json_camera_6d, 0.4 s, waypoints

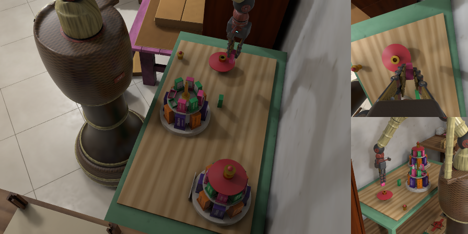R 270 -296 1457, 2 55 84, 86 42 -29, 19. Base. Camera 1986, 0 -54 -84
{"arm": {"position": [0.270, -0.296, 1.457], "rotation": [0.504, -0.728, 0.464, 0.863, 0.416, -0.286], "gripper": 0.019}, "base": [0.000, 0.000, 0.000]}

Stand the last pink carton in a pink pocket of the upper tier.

{"arm": {"position": [0.148, -0.268, 1.361], "rotation": [0.426, -0.760, 0.491, 0.905, 0.356, -0.233], "gripper": 0.017}, "base": [0.000, 0.000, 0.000]}
